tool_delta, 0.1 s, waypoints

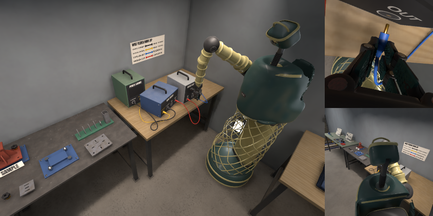R 406 1052 1444, 15 93 34, 71 -35 61, 15. Base. Camera 1124, 1 64 77, 100 -1 0

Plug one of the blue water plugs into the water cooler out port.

R504500502500500500493 B499500500
